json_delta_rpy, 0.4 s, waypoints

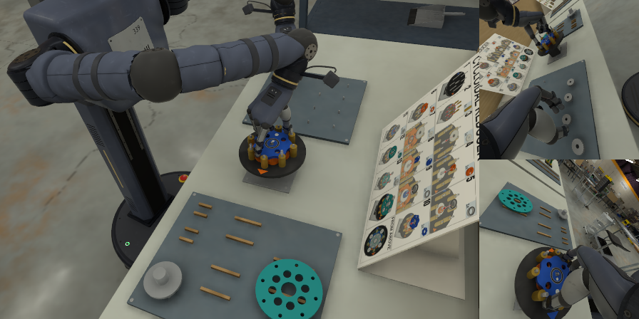R 523 -24 88, -1 0 -100, -29 -96 0, 57, tips 16 -2 125, 15 95 126, 6 45 63, -10 43 56, -22 42 50. L 391 294 44, 0 0 -100, -58 82 0, 30, tips 15 -25 124, 24 -69 125, 6 -69 125, -10 -40 66, -21 -39 60. Base. Camera 830 -571 707, -41 55 -73, 85 51 -9

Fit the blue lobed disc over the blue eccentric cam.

{"right": {"position": {"x": 0.2, "y": 0.3, "z": -1.4}, "rotation": {"roll": 0.0, "pitch": 0.1, "yaw": 0.0}, "grip": 0.65, "thumb": {"thumb_x": 0.8, "thumb_y": -2.9, "thumb_z": -0.2}, "index": {"index_x": -0.2, "index_y": 3.4, "index_z": -0.3}, "ring": {"ring_x": -0.4, "ring_y": -0.5, "ring_z": -0.2}, "little": {"little_x": 0.7, "little_y": -0.9, "little_z": 0.6}}, "left": {"position": {"x": 0.1, "y": 0.0, "z": -0.1}, "rotation": {"roll": 0.1, "pitch": 0.0, "yaw": -0.1}, "thumb": {"thumb_x": 0.1, "thumb_y": 0.2, "thumb_z": 0.0}, "index": {"index_x": 0.0, "index_y": 0.0, "index_z": 0.3}, "middle": {"middle_x": 0.1, "middle_y": 0.2, "middle_z": -0.1}, "ring": {"ring_x": -0.1, "ring_y": 0.4, "ring_z": 0.0}, "little": {"little_x": 0.3, "little_y": -0.3, "little_z": -0.1}}, "base": {"forward": 0.1, "left": 0.0, "turn_left": 0.0}}
